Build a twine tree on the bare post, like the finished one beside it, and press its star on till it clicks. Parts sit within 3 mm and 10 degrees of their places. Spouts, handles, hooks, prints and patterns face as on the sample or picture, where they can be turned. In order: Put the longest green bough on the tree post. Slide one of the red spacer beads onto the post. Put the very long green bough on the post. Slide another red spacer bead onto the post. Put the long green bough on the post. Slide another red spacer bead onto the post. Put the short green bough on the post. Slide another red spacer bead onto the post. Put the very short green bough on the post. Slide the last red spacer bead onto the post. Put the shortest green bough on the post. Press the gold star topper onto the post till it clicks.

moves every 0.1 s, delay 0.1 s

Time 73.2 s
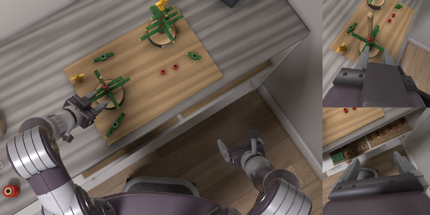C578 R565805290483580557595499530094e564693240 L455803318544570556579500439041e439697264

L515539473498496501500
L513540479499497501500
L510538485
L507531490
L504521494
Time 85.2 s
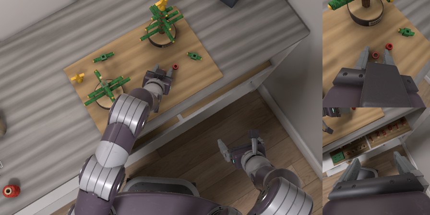C578 R565805290483580557595499530094e564692240 L506835358521568570596500472041e484732292

hold
hold
L500499499500500500471
hold
hold
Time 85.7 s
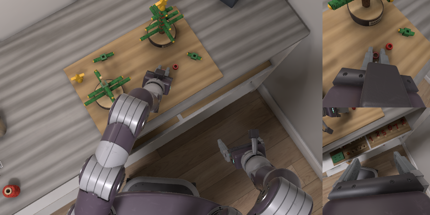C578 R565805290483580557595499530094e564692240 L506835358521568570596500472021e484732292

L499499499
L499498499
L497493498
L494486497500501500500
L488474494500502500500
L482464490500503500500
L478457488500504500500
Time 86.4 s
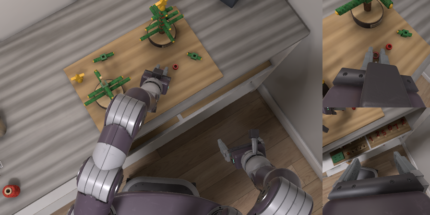C578 R565805290483580557595499530094e564693240 L504829357522568570595500470021e481726290

L475453487500505500500
L474451487500506500500
L474452487500507500500
L473453486500507500500
L472454486500507500500
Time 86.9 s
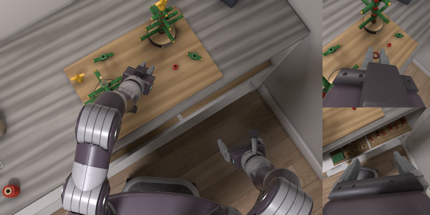C578 R565805290483580557595499530094e564693240 L492805350529568568592500461021e468705279

L470454485500506500500
L468456485499506500500
L465460484
L461465484500502500500
L460473484
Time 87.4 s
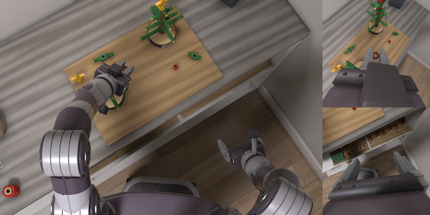C578 R565805290483580557595499530094e564693240 L475782342535568564588500452021e456689262

L461482484
L470490488
L481496493
L491499497
hold
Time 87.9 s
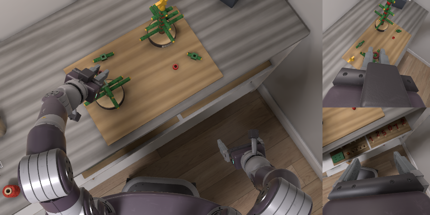C578 R565805290483580557595499530094e564693240 L459774335536568564587500451021e450685252

hold
hold
L500504499
L500510499
L500513499
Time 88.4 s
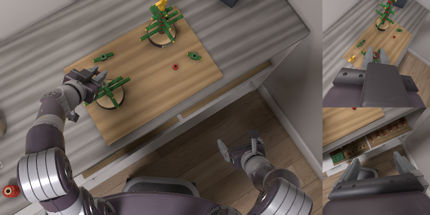C578 R565805290483580557595499530094e564693240 L458775335536568564587500451021e449685253

L500512499
L500510499
L500511499
L500517499
L500526499
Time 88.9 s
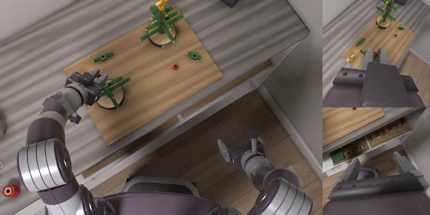C578 R565805290483580557595499530094e564693240 L458782335536568564587500451021e448687257

L500531499
L500532499
L500524499
L500514499
L500505498
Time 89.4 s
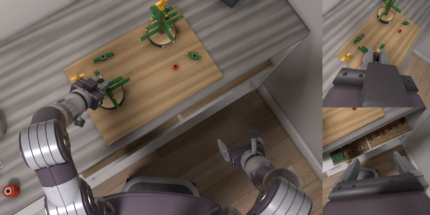C578 R565805290483580557595499530094e564693240 L458797335536568564587500451021e445695268

hold
hold
L500500499
L500500499500500500517
hold
hold
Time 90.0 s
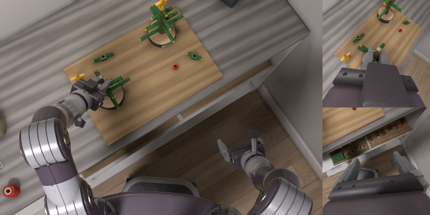C578 R565805290483580557595499530094e564693240 L458798335536568564587500451023e445696269

hold
L500498499
L497495495
L493491491500501500500
L485486488500503500500
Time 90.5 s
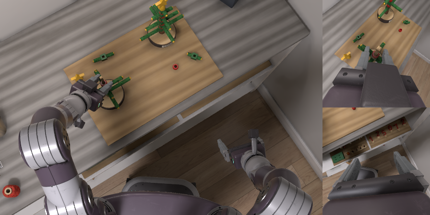C578 R565805290483580557595499530094e564693240 L457797334536568564587500451038e445696268

L478484490500505500500
L472490500500508500500
L469499513500511500500
L470510527499514500500
L474517536500516500503
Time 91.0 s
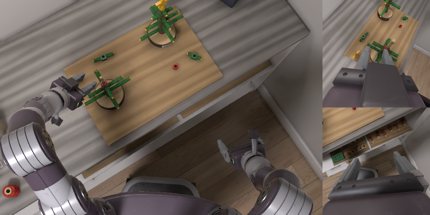C578 R565805290483580557595499530094e564693240 L444793335544568558579500439038e437695266

L482524540500516500500
L489527541500516500500
L498530540501517500500
L506533538501517500500
L514536535501515500500
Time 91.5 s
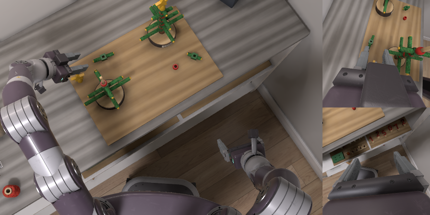C578 R565805290483580557595499530094e564693240 L437807356560569540556499417041e425717285

L520537530501512500500
L524535523501508500500
L525532516
L519524509502501500500
L513515504
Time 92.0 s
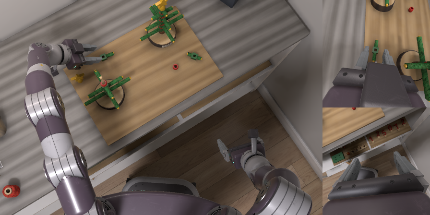C578 R565805290483580557595499530094e564692240 L447826368566569529542499409041e428745298

L507506502
hold
hold
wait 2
L503502499
L505505500
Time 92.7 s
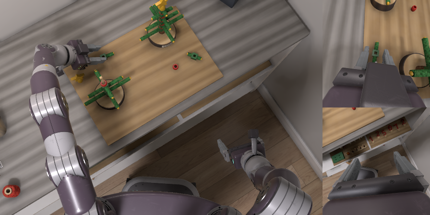C578 R565805290483580557595499530094e564692240 L449828370566568530542500409041e429748300

L506510501
L506512502
L505511501
L503507500
L502502499
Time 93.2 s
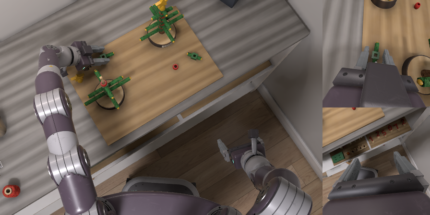C578 R565805290483580557595499530094e564692240 L451834370566568530542500409041e431753301

L501500499
hold
L500499499500500500489
hold
hold
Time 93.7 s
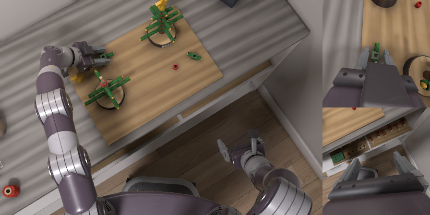C578 R565805290483580557595499530094e564692240 L452835371566568530542500409030e431754301

hold
L500499499500500500470
hold
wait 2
L501498499
L501492499
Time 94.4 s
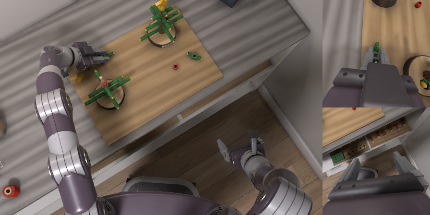C578 R565805290483580557595499530094e564692240 L452835371566568530542500409022e431754301

L501484498
L501470497
L502459494
L504450488
L506447482500501499500
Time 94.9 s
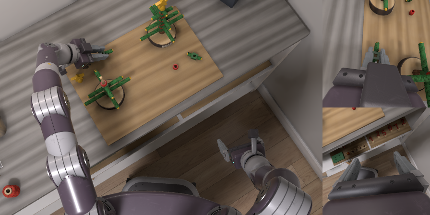C578 R565805290483580557595499530094e564692240 L452824370566568531542500409022e431743299

L506447478500502499500
L506448477
L505449475499502500500
L505449473
L505451470
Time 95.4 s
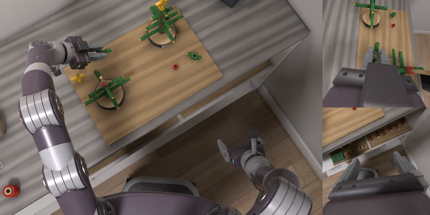C578 R565805290483580557595499530094e564693240 L455797359567568530541500409022e434717289

L504454468
L503462465
L503470464
L503481471
L502490480
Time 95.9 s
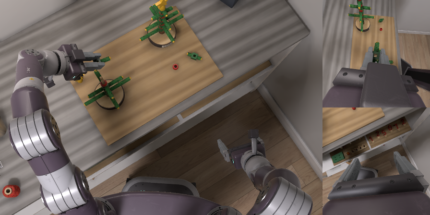C578 R565805290483580557595499530094e564693240 L457776342567568530541500409022e439697272

L501497490
hold
hold
L500499499
hold
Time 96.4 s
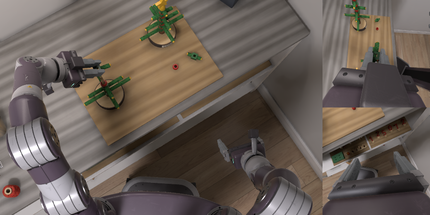C578 R565805290483580557595499530094e564693240 L458774337567568529540499408022e439694268

hold
L500499498
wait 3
L501500497500498500500
L502502495500495500500
L503504493501491500500
L503507491500488500500
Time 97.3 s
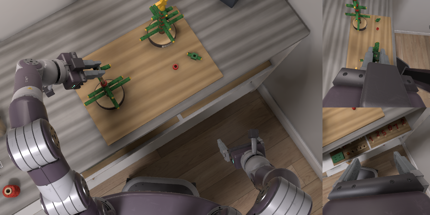C578 R565805290483580557595499530094e564693240 L458774336566568531543499410022e440694267

L502509492500491501500
L501511495500495501500
L500510498
L500509499
L500513499
